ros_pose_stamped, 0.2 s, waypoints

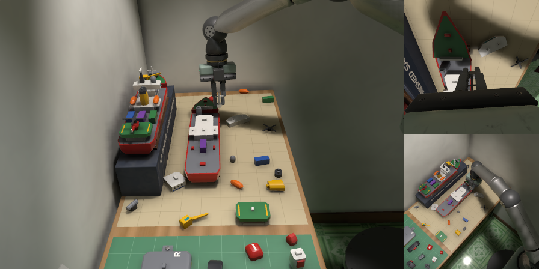R 670 -169 101, -2 17 -98, -100 -10 0, 14. Camera 660 850 649, 6 -83 -55, -100 -3 -6
pose: {position: {x: 0.6697, y: -0.1694, z: 0.1007}, orientation: {x: -0.738, y: 0.669, z: 0.064, w: 0.058}}
gripper: {position: 0.0136}

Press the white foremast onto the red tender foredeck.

pose: {position: {x: 0.7020, y: -0.2029, z: 0.1097}, orientation: {x: -0.715, y: 0.693, z: 0.062, w: 0.061}}
gripper: {position: 0.0094}
